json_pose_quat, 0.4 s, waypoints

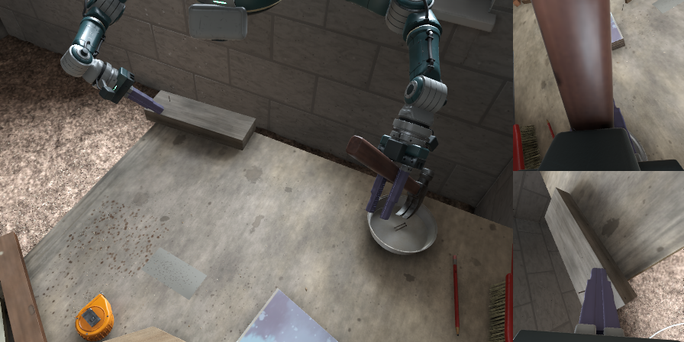R 293 -94 56, -38 60 -71, 53 -49 -69, 0. L 408 530 151, 69 0 -73, -32 -89 -31, 21. Camera 902 518 793, -56 -29 -77, -46 89 1
{"right": {"position": [0.293, -0.094, 0.056], "rotation": [0.375, -0.859, -0.341, 0.072], "gripper": 0.000}, "left": {"position": [0.408, 0.530, 0.151], "rotation": [0.087, -0.904, 0.214, -0.360], "gripper": 0.021}}

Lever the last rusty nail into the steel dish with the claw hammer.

{"right": {"position": [0.293, -0.101, 0.046], "rotation": [0.359, -0.866, -0.340, 0.074]}, "left": {"position": [0.407, 0.528, 0.160], "rotation": [0.084, -0.899, 0.218, -0.372], "gripper": 0.000}}
